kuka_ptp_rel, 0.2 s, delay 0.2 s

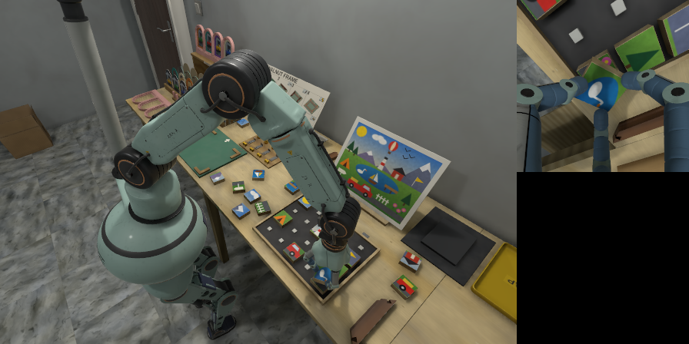R joints 54 39 101 9 35 -6, 286 -419 78, 0 -1 -100, 57 -82 1, 43, tips 0 -27 145, 29 14 146, -27 13 146. Torso joints 295. Base. Camera -41 -633 805, 37 63 -69, 85 -53 -4

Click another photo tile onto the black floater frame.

PTP_REL {A1 -5.57, A2 -2.68, A3 5.99, A4 0.12, A5 -3.86, A6 -11.61}
GRIP(28.4)
